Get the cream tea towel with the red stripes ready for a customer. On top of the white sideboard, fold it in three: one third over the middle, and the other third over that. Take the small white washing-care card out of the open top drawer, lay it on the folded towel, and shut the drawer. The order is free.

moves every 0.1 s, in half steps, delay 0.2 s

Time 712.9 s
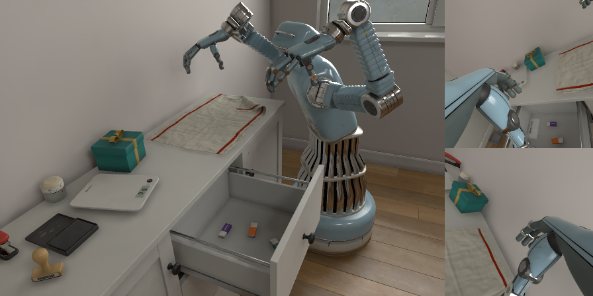C528 R476587583500600500401500487108t516523626i525655627m507655627r489656622l472656603e517567661 L546580492500600500599500514108t516477626i525345627m507345627r489344622l472344603e617600498

hold
Li499500500m500502500
Li497500500m499522502r500512503l500503502
Li494500500m498556492r499548501l502530515
Li493500500m500572471r500579477l507571508
Lm502558455r501574450l509586472
Li497500500r502541453l504558448
Lr501511478l502521458
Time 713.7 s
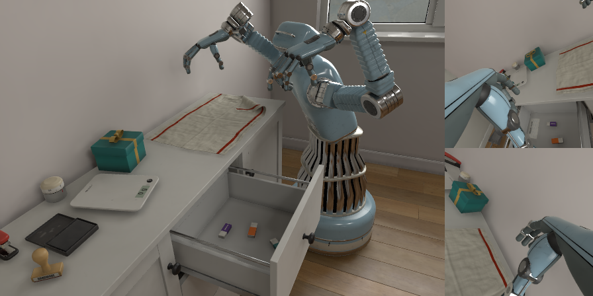C528 R476587583500600500401500487108t516523626i525655627m507655627r489656622l472656603e517567661 L546580492500600500599500514082t516477626i518345627m505413609r488413612l477400617e617600498

Lt500500499m500503495r501501497l500502480
Lt500501499r501501497l501501493
Lt500501500r501501497l501500496
Lt500503499r500501497l501500498
Ri499500500m500498500 Lr500500498l501500499
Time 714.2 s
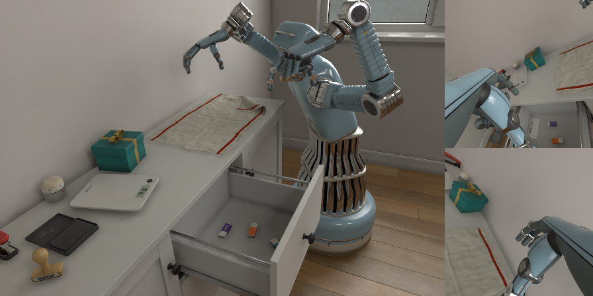C528 R476587583500600500401500487108t516523626i525655627m507655627r489656622l472656603e517567661 L546580492500600500599500514070t516475627i516345627m507431582r491437575l479440564e617600498

Ri497500500m499478502r500488503l500497502 Lr500500498
Ri494500500m498444491r499453501l502470515 Lt500501500r500500498
Ri493500500m500428471r500421477l507429508
Rm502442455r502426450l509414472
Ri497500500r502459453l504442448
Rr501488478l502479459
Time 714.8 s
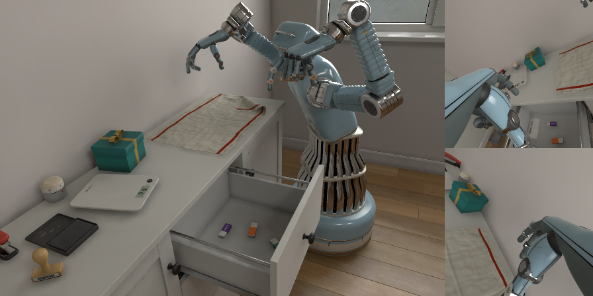C528 R476587583500600500401500487087t516523626i519655627m505598617r488605621l475620618e517567661 L546580492500600500599500514072t516477627i516345627m507431582r491437572l480439563e617600498

Rm500497495r501499496l500498480
Rm500499498r501499497l501499493
Rr500499497l501500495
Rt500501500i500498500r500499496 Lt500499500i500502500
R499502502t500508501i500488500 L500502506500502500500t500492501i500512500
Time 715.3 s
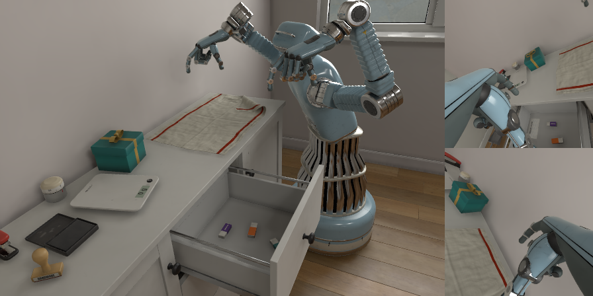C528 R476587583500600500401500487072t516523627i516655627m507569582r491564576l479561565e517567661 L546580492500600500599500514072t516477627i516345627m507431582r491437572l480439563e617600498

R497504503501498502500t500510502i500488500 L496506514498506501500t500490502i500512500
R493510506499494504500t500511500i500488500 L489512526496514499500t500490500i500512500
R488518510500490506500t500512500i500488500 L482520539495522497500t500488500i500512500
R483524513500486506500t500510500i500488500 L476528553493528498500t500489499i500512500
R482526516500484506500t500506500i500488500 L473534562493534498500t500493500i500512500
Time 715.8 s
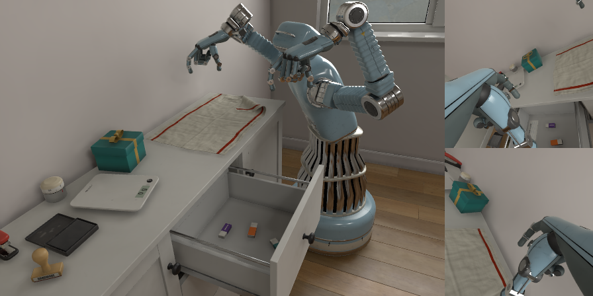C528 R475589584498600500401498484056t516533628i516642627m507569582r491563573l479561563e516568662 L545582495500600499600500508056t516468628i516358627m507431582r491437572l480439563e617600498

R480528518498484509500t500504498i500488500 L472536567493538498500i500512500
R480530516498484509500t500504498i500488500 L473536569493538496500i500512500
R480530516500484508500t500508500i500489500 L471536569491536498500t500497498i500511500
R480528516500484508500t500512500i500495500 L470536567491536498500t500491500i500505500
R480528516498484509500t500512500i500496500 L472536567493538498500t500488500i500504500e487492500
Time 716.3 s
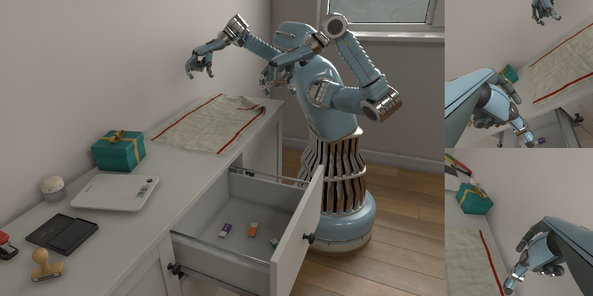C528 R470595588492600499404492472038t516542628i516624627m507569582r491563572l479561563e512575673 L538590509501600492598497481038t516459628i516376627m507431582r491437572l480439563e615603497

R478530517498484509500t500512499 L471538569493538498500t500488500
R480530516500482508500t499500500 L471538569493538498500t499488499
R480530516500484508500t499501500i500497500m500499497r500500497l501500498 L472536567493538496500t499499500i500502500m500500499
R484528515500484506500t499501500i500499500m500499500r500500499l501500500 L474534566493536498500t499500500i500503500m500501496r500500497l500500497
R491526511499484502500t499505500i500498500m500499498r500500497l501500499 L475534570494536502500t499499500i500501500m500501500r500500499l501500500
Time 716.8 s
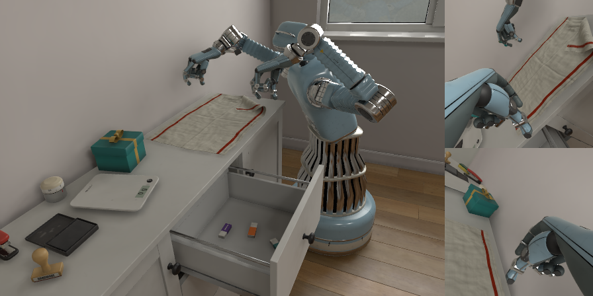C528 R464603592484599497411484458018t517557628i516615627m507570582r491563572l479561563e511583685 L530600528500599483585492449021t517446628i516385627m507431582r491437572l480439563e610602496

R504524507497484497500i500502500m500499500r500501501l500500501 L479530571497536503500t500496500i501501500m501501498r500500498l501500499
R518522503497484490500t499504499 L484528572499536504500t500495499i500498500m501500500r499499501l501500502
R529520500497482482500t499503499 L486524573502538508500t500495499l500500501
R536518495496482478500t499504499 L489522574505538509500t499499500m500501500
R540518494497482476500t499501500i500497500m500499499r500500498l501500499 L489522576505536511500t499499500i500502500m500502498r500500498l501500499
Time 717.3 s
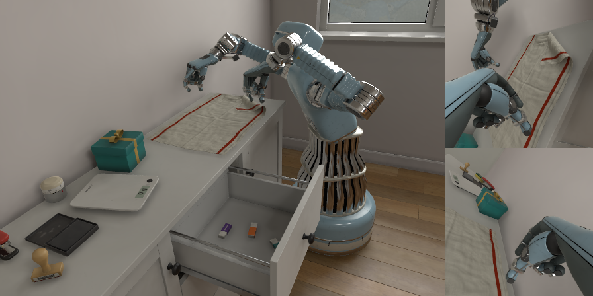C528 R462612594484598493419483443016t517559628i516615627m507570581r491563572l479561562e511589693 L523610548492597479560488421016t517441628i517387627m507430581r491437571l480439562e601599496

R542518494497482476500i500499500m500499500r500500499l501500500 L491520574505536511500t499498500i500499500m500501500r500500499l501500500
R542516494497484476500t499501500i500501500 L491520574505536511500i500499500m500501500
R542518494497484476500i500502500 L489520576505536511500
R541518492497482476500i500501500 L489522576505538509500
R541518492497482476500e499508502 L489522574505538509500
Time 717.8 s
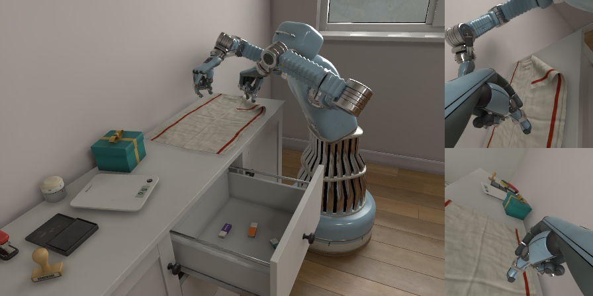C528 R473616593504599490427496432014t517561627i516614627m506569581r491563571l480561562e511592696 L519615567479597486533494406015t517439627i516386627m507430582r490437571l479439562e592596497

R541518492497482476500e497514505 L488522572505536511500
R542518494497482476500e494518502 L488520572505536511500e435492521
R541522492497484476500 L487520575505536509500e430498523
R541520492495484476500 L489522574505536509500e427502528
R541522492498484478500 L490524570503534511500
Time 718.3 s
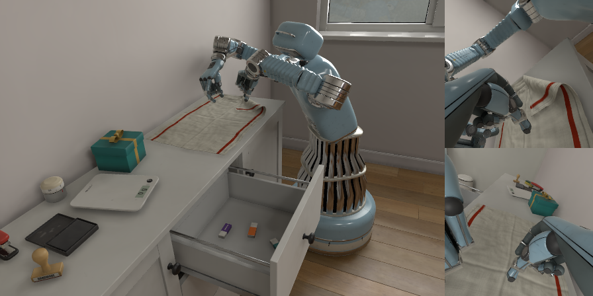C528 R487622591531595490441510420015t517561627i516615627m506569581r491563571l480561562e510596697 L515622590466594501496499400015t517439627i516385627m507430582r490437571l479439562e577592502

R538524493498484478500 L488526566503532510500
R529526493497486482500 L491528553504526507500
R520530496498490488500 L494530537504520505500
R513528496500496492500 L498526521
R508520498 L500520508501504502500
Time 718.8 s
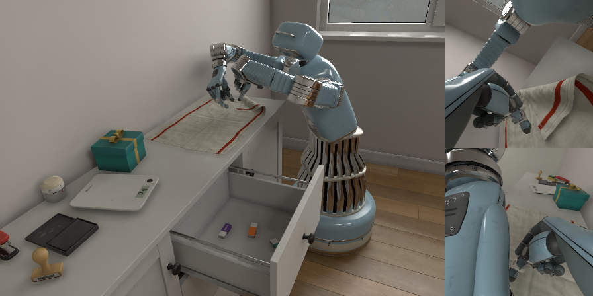C528 R498628589550586493457518412015t517561627i516615627m506569581r491563571l480561562e508603696 L512629609462591515466501406015t517439627i516385627m507430582r490437571l479439562e558593510

R502512501500500500500 L501512502
hold
L502500499
hold
hold
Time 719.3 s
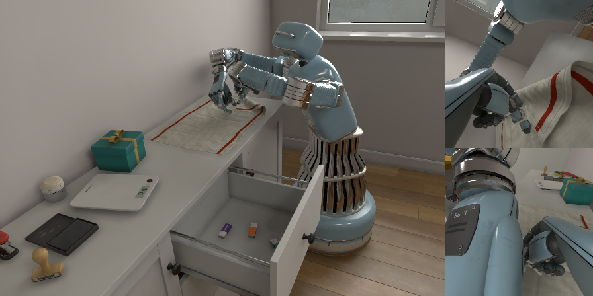C528 R500633588553585494459519411015t517561627i516615627m506569581r491563571l480561562e507606696 L511634612461590517461501408015t517439627i516385627m507430582r490437571l479439562e555594512

R500500500
R500502500 L500500500
R499508498 L500508500
R499516498 L499516498
R498526499 L497526497e499500502
R498532499 L497530497
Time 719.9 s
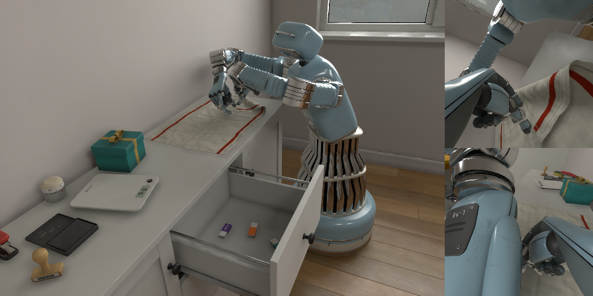C528 R499634588553585494459519411015t517561627i516615627m506569581r491563571l480561562e507606696 L511635612461590517461501408015t517439627i516385627m507430582r490437571l479439562e555595512

R499528498 L500524500
R500522500 L500518500
R502514499 L500510500t499500500i500501500
R502514501 L500506500t499497500i500505500m500501498r500500498l501500499
L500506500t499494499i501509499m500501496r500500496l501500497
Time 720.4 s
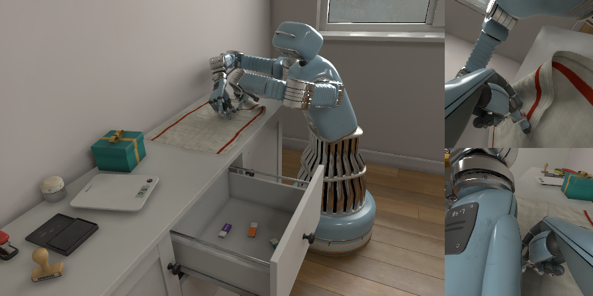C528 R499640588553585494459519411014t517561627i516615627m506569581r491563571l480561562e507610697 L511641611461590517461501408015t517439627i516385627m507430582r490437571l479439562e555595512

Ri499502502 Lt499492499i501509499l501500496
Lm501501496r500500496l501500496
Ri499503502 Lt500495499m501501496r500500496l501500497
Lt500496499m501501496r500500496l500500497
Ri499504502 Li500502501r499500496l500500497
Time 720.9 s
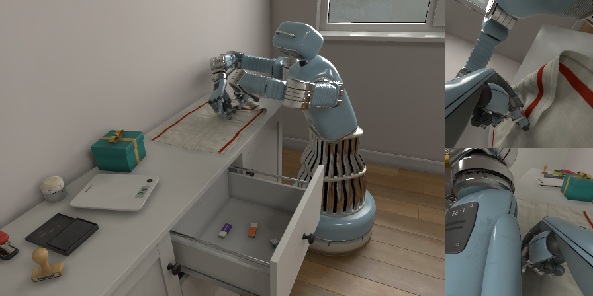C528 R499641587552585493459518411014t517561627i517613626m506569581r491563571l480561562e507610697 L510641611461590517461501408006t517434627i517393626m506430580r491438568l480439558e555596512

Lt499498500m500501496r499499498
Ri499505503 Li500501501l501500501
Lr500499502l501500503
Ri498505503 Lm501501497r500499503
R502514501 L500506500t499497499i500503500m501501499r500499503l501501503
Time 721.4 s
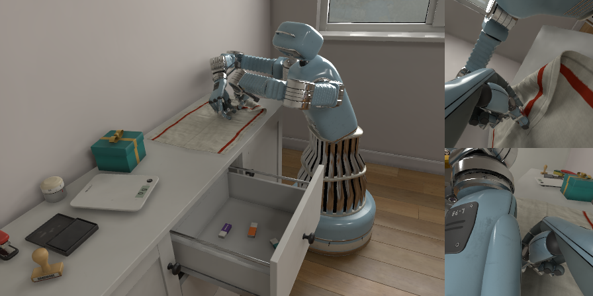C528 R499640587552585493459518411014t517561627i517614627m506569581r491563571l480561562e507610697 L511641611461590518461501408002t517431626i517394627m506431578r491438564l479439555e555596512

Ri498506502 L501506502503500497500t500493499i501508499m501501497r500499500l501500501
L502506506t500488498i502514498m501501496r499500497l501500498
L502506506t500487498i502513497l501500497
Ri498507501 L504506507t499488497i501511497r499500496l501500497
L504504507t499490496i501508499r500500496l500500497
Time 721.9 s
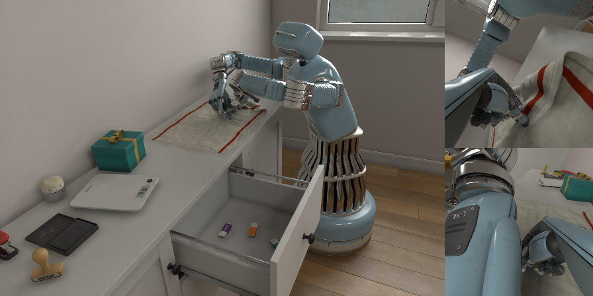C528 R499640587552585492459517411014t517561627i516613628m506569581r491563571l480561562e507610697 L511641612462590519461503408000t518426626i518403625m507431578r491437565l479439557e555596512

Ri499508501 L505504509m501500496l500500497
Ri499508501 L505506511t498489496i502511498m502500496r500499497l500499497
Ri499509502 L505508511m501501496r500499498
R502514501 L506508513r499499498
L506508513t499487495i502510497r499499498l501500499
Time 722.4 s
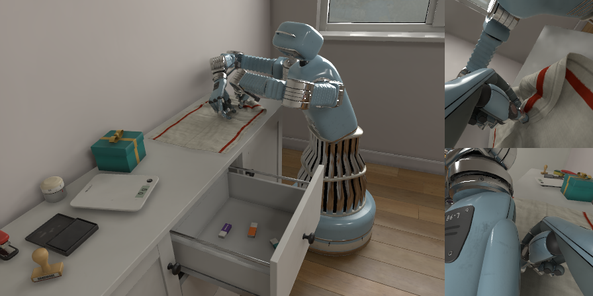C528 R499640587552585493459518411014t517561627i516613627m506569581r491563571l480561562e507610697 L511641613461590518461502408000t519423626i519406625m506436577r491437560l478438552e554596512

Ri498509502 L505508511m502501496r499498498
L505508509i501511497
Ri498510502
L504510507t499486495
Lm501501495
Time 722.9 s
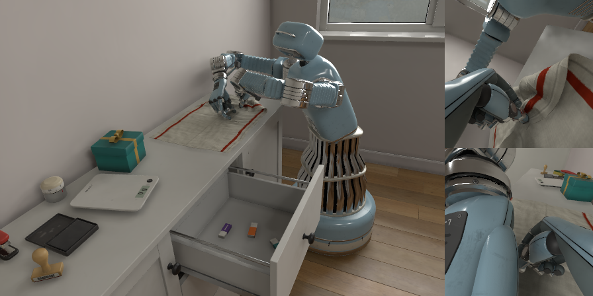C528 R499640587552585493459518411014t517561627i516614627m506569581r491563571l480561562e507610697 L512641615461590518461502408000t519423627i518407626m506436577r490435558l478438551e553595513

Ri498510501 Lt499486495
Ri498511501
Lm501501495
hold
L501506504
Ri498511502 L502502506
R501514502 L502496506
Ri498512502 L504486505
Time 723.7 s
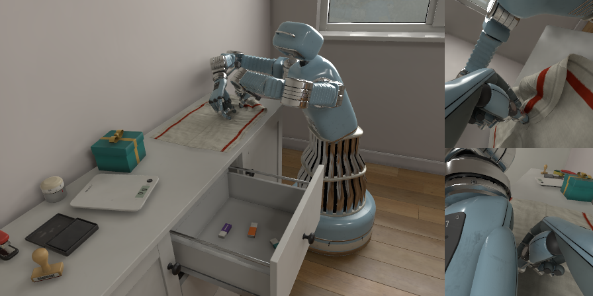C528 R499640588552585493459518411014t517561627i516614627m506569581r491563571l480561562e507610697 L512641615461590518461502408000t518423627i518407626m506435576r490435557l478438551e553595513

L501478504t499488495i502509497
L501476502t499492497i501505499l500500499
L501478502t499491497
L501482502t499489496i501507498
L501490502t498488495i501509497l501500500
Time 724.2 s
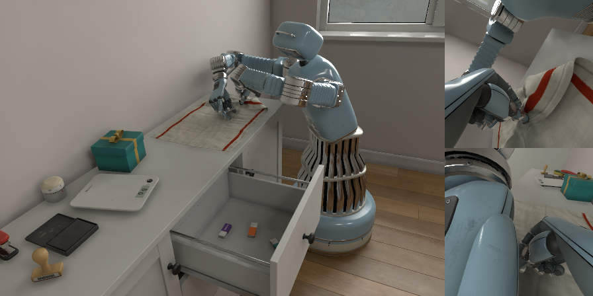C528 R499640588552585493459518411014t517561627i516615627m506569581r491563571l480561562e507610697 L513637617462590519461502408000t519423627i519406626m506435576r490435557l478437551e553594514

Lt499487495i502510497
L501498502t499486495
Ri498511501 Li502511497
hold
Lt498487495i500509497m501501495
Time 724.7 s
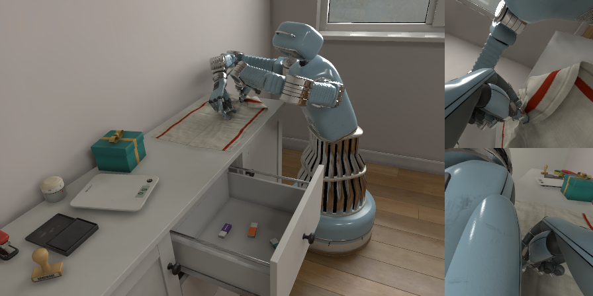C528 R499640588552585493459518411014t517561627i516615627m506569581r491563571l480561562e507610697 L513634617462591519461502408000t519423627i519407626m506435576r490435557l478437551e554593514

Lt498489496i500507498
Lt498491497i500505499
L500500500t498492498i500503500
R499516498 Lt498493498
R496516495 L501496502i500502500m501501496r500500501l501500501
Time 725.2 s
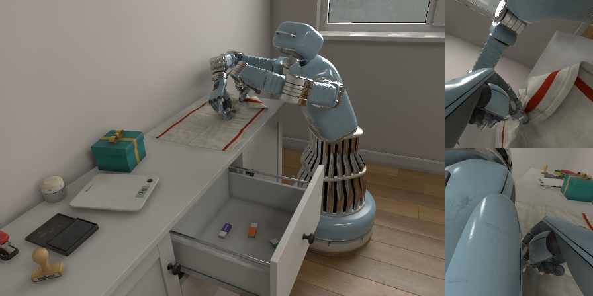C528 R499640588552585493459518411014t517561627i516615627m506569581r491563571l480561562e507610697 L513634617462591519461502408000t519423627i518406627m506434575r490435557l478437551e554593514

R494514493 L501494502m501500496r500501503l501501502
R491514490i498513502 L500494500t498494498m501500497r500501504l502501503
R490514486e494498485 L500494500m501499497r500501504l501501503
R491514484e493496483 L500492500i500503499m501500498r500500503l501500503
R491514484i498515501 L500492500m501500499r500500503
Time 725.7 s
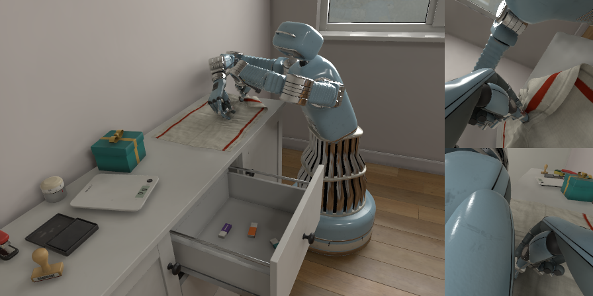C528 R498640586553585493459518411013t517561627i517613627m506569581r491563571l480561562e506610696 L513633617462591519461502408000t519422627i518405628m506432574r490436561l479439553e554592514

R491514484 L500492500m501500500l501500502
R494516485 L498494499t497497499r500500502
R494516487 L498494499m501500500l501500501
R494516487 L498494499i500503499r500501502l501500501
R495516489i497512501 L499496498m501500501
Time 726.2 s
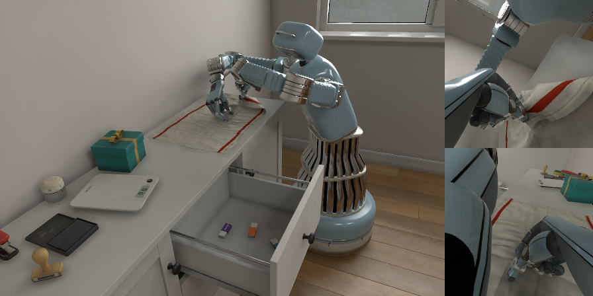C528 R495640583552585493459518411015t517561627i516616627m506569581r491563571l480561562e505610692 L513631617462590519461503408000t519420627i518404628m507432575r490436564l479439557e554592514

L499498498
Ri497511502
hold
R498516499
hold
Ri498511501
hold
L498500499
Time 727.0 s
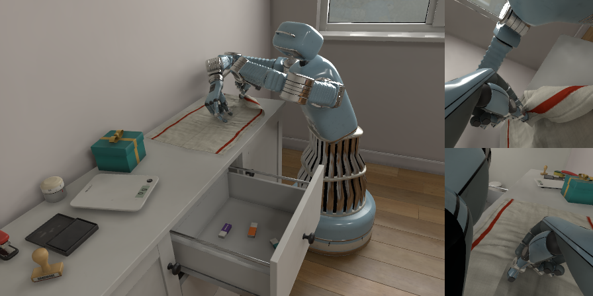C528 R495640581552585493459518411015t517561627i516616627m506569581r491563571l480561562e504610690 L513630617462590519461503408000t519420626i518403628m507432575r491437566l479439558e554592514

hold
Ll501500501
hold
L498502499
Ri498511501 Li501504499
R498510501 Lt497495498i501507498m501500499r500500499l501500499
R498502501 Lt498494498i502509498m501500496r500500496l501500497
R494488508504502499500i498510501 Li501509498
R491476517502504501500i499507501 Lr499500496l501500497
R486468538504510505500i500499500 Lm501501496r499500496l500500497
R484468557507518508500i502492499 Ll500500497
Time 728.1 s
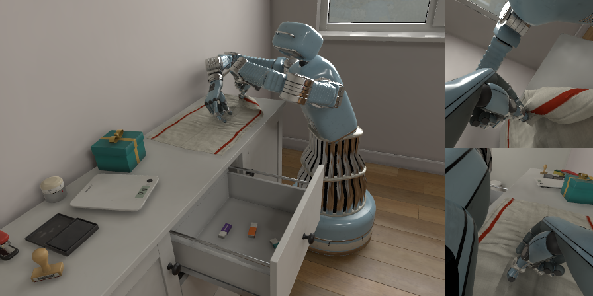C528 R494639581553585494459519411019t517561627i515624628m506569581r491563571l480561562e504609690 L513630616462591519461503408000t519420626i518404628m507431574r491437563l479439556e554592514

R479476577507526510500i502491499 Lr500499497l500499497
R476484595508530512500i501493499e553466578
R474488602510532514500 Lr500498498
R478488601510530514500 L502500499
R484490601505530511500
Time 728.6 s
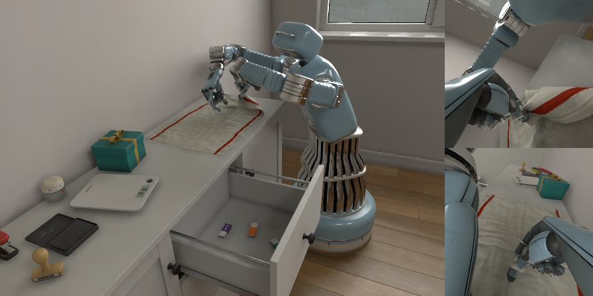C528 R489633595545589489444519420015t517561627i516617628m506569581r491563571l480561562e513602704 L513630617462591519461503408000t519420626i518404628m507431574r490437559l478438552e554592514

R491492603501530510500
R500492606497530511500
R509494608495530510500
R514496609492528509500
R516496608490528507500
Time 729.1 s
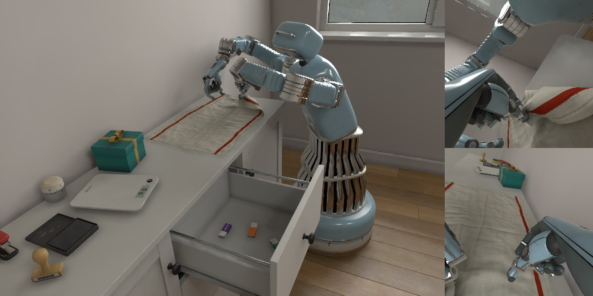C528 R484630623530594481421514441014t517561627i516615627m506569581r491563571l480561562e534598725 L513630616462591519461503408000t519420626i518404628m507431574r491436558l478438551e554591514

R516500602490526507500 Lt498493498
R514504590492524507500e618488519
R510512568495518506500e586498510 Lm501501496
R506518548497512503500 Lm501501496
R504520526498506501500 L500500500
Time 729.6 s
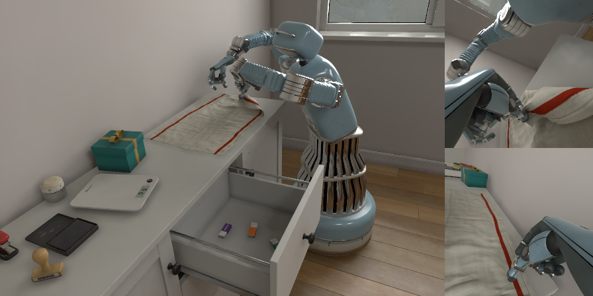C528 R487630654514593466406501465014t517561627i516615627m506569581r491563571l480561562e569594737 L513630617462591519461503408000t519420626i518404628m507431573r491436558l478438551e554591514

R502516508
R501510502
R500504500
hold
hold
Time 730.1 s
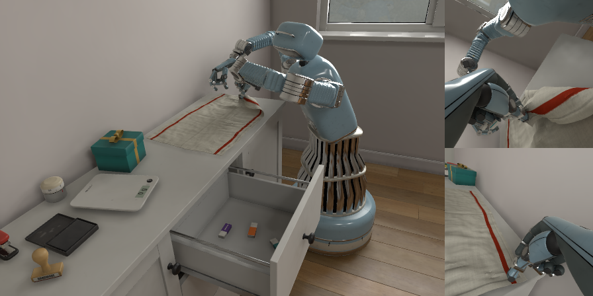C528 R488634660510592463404499471014t517561627i516615627m506569581r491563571l480561562e577594737 L513630617462591519461503408000t519420626i518404628m507431573r491436558l478438551e554592514

hold
hold
L502498501
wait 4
R501506496
R500514494
R500524492
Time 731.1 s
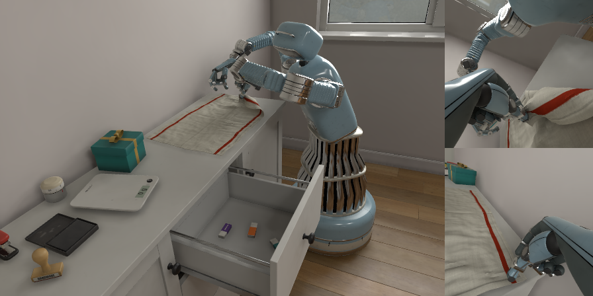C528 R488634660510592463404499471014t517561627i516615627m506569581r491563571l480561562e577594737 L513630617462591519461503408000t519420626i518404628m507431573r491436558l478438551e554591514

R499528490
R500526492
R501520496
R499514498
R500508500t500504499i500495500
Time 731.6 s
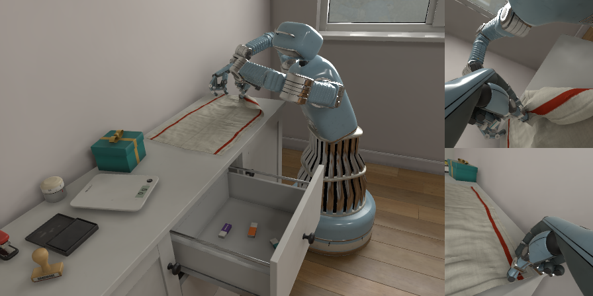C528 R487640658511592463404499471014t517561627i516615627m506569581r491563571l480561562e575593737 L513630617462591519461503408000t519420626i518404628m507431573r491436558l478438551e554591514

R501508498
R503508495t499505499i500495500
R503508495t499505500i500495500
R503508495t499505501i500495501
R505508494t499505500i500495501
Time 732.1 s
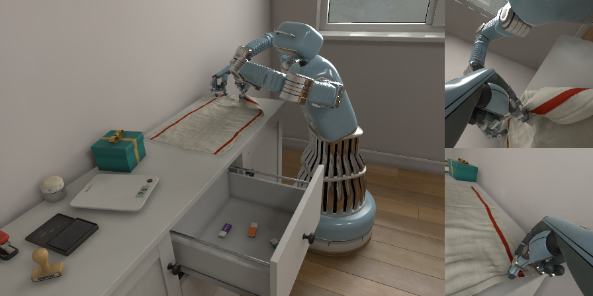C528 R487641657510592463404498471008t517566627i516611627m506569581r491563571l480561562e574593737 L513630617462591519461503408000t519420626i518404628m507431573r491436558l478438551e554591514

R505508494t499506499i500495501
R503508495
R502508493i500495500
R504508493
R504508493i500495501
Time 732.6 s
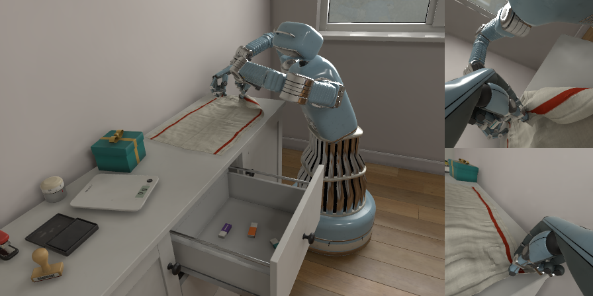C528 R487641656510592463404498471000t517571627i516606627m507569581r491563571l480561562e574593737 L513630617462591519461503408000t519420626i518404628m507431573r491436558l478438551e554591514

R504508493
R505508494t499498501i500500501
R505508494t499503501i501495500m500500499r499500499l500500499
Rt499508499i501490498m501499496r499499496l500500497
Rt499511497i502485496m501499496
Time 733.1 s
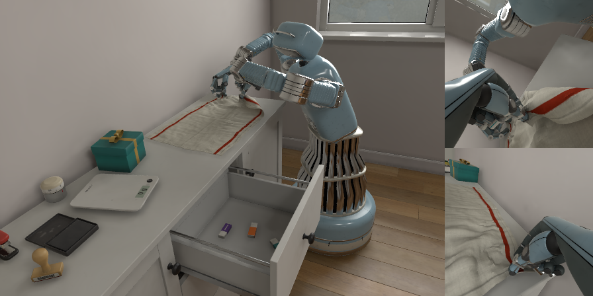C528 R488641655510592463404498471000t517572627i517604627m506568582r491563571l480561562e572593736 L513630617462591519461503408000t519420626i518404628m507431573r491436558l478438551e554591514

Rt499512495i503482496m501499496r500500496l501500497
Rt498511495m501499496r500500496l501500497
Rt498509496r500500496l501500497
Rm501499496r500500496l501500497 L500500500
R499506498i501489497r500500496l500500497
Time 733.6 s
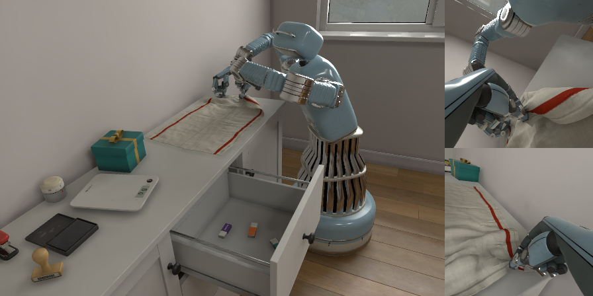C528 R488642654510592463404499471000t520581625i519594626m507565582r491562566l479562557e572593736 L513630617462591519461503408000t519420626i518404628m507431573r491436558l478438551e554591514

Rm501499495r500500496l500500497
R499504498l500500497
R496494495504500505500r499501497l500501497
R492480488509498510500
R488460481513496515500t497507497i501491497r499502498
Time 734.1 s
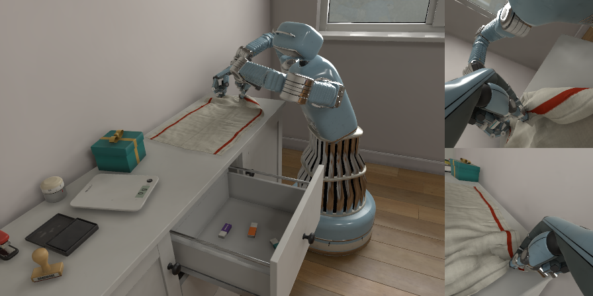C528 R488641654510593464404499471000t520582625i518594626m507564582r491561561l479562552e572593736 L513630617462591519461503408000t519420626i518404628m507431573r491436558l478438551e554591514

R485448477516494518500t497503499i501495499
R485454479515494516500t497502499i501497499r500502499
R489468484510496512500 L500500500
R494484493504498507500t497503498i500497499r500502499
R499494498t497504498i500495498
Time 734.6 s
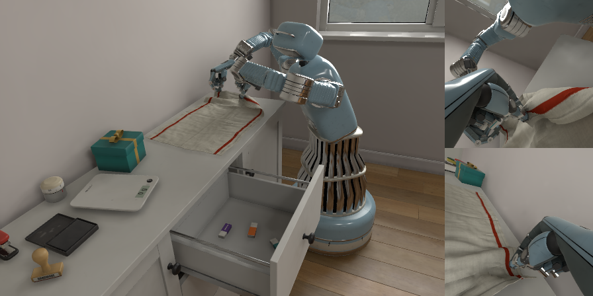C528 R484631649499597476407490466000t520581625i519593626m507564582r490564558l478563551e564594736 L513630617462591519461503408000t519420626i518404628m507431573r491436558l478438551e554591514

Rt497494501i500497501m500505500r500499514l502498512
Ri500500501
R500500500i500500501
Rt497497501
hold
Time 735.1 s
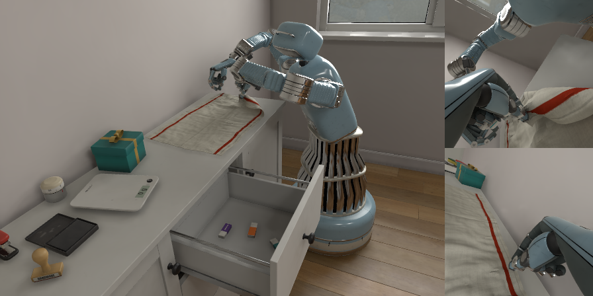C528 R483630649497597477407489465000t519578626i518594627m506566582r491563569l479560560e563594736 L513630617462591519461503408000t519420626i518404628m507431573r491436558l478438551e554591514

Rt498495501i499500500
Rt498497500i500498499m500500498r500500498l501500498
Ri501497499m500499496r500500496l501500497
Rt499504499i500508500m499501500r500500501l501500500
R503502503498500499500t499497502i499521501r500500502
R502506508497502497500t499489501i499521500l500500502
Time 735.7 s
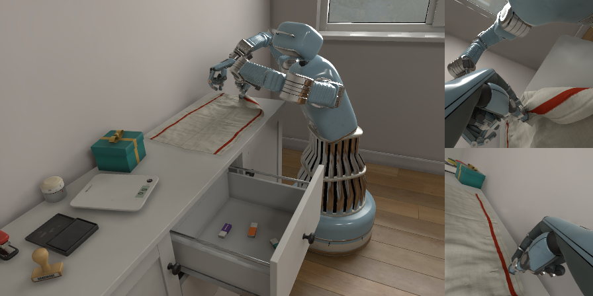C528 R483630649497597477407489465000t517573627i519593627m506568580r491563569l480561561e563594736 L513630617462591519461503408000t519420626i518404628m507431573r491436558l478438551e554591514

R505512515494504493500t499490501i499512500
R505518524488504489500
R506522527488504487500t500499499
R506522525488504489500t500500499m501500500
R504522522489504491500t501504498m500499500
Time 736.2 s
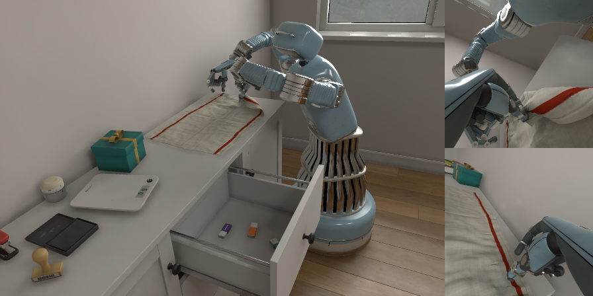C528 R484633652502595470406492468013t515562629i517615628m506569581r491563572l479561563e568594736 L513630617462591519461503408000t519420626i518404628m507431573r491436558l478438551e554591514

R505524517491504490500t500501499i499500500m501499500
R503524511t500500499
R502522506
R502518501
R502514499
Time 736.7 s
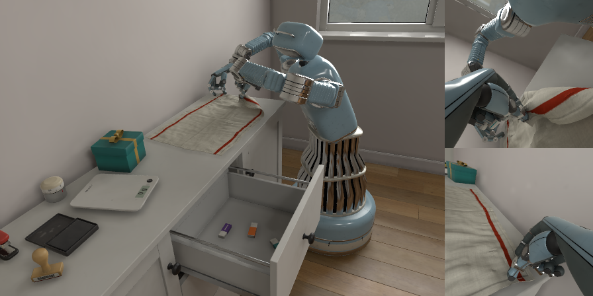C528 R486640657508592463404497471013t517562627i516615627m506570581r491563572l479561563e573593736 L513630617462591519461503408000t519420626i518404628m507431573r491436558l478438551e554591514

R500508500
R500508500t499501500
hold
Rt498501500i500501500
Rt499504499i500497500
R501508498t499505499i500495500
hold
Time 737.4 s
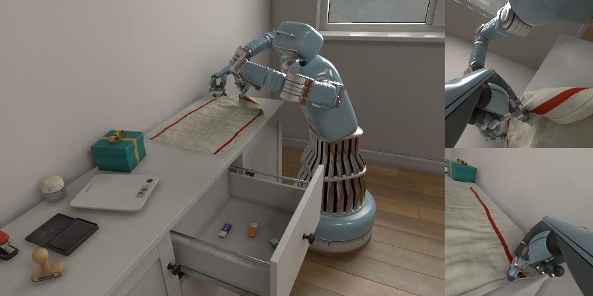C528 R486641657508593463404497471013t517562627i516615627m507570581r491563572l479561563e573592736 L513630617462591519461503408000t519420626i518404628m507431573r491436558l478438551e554591514

R501508496t499505501i500495500
R503508495t499505500i500495501
Rt499505499
R503508495t499505499i500495500
R503508495499500498500
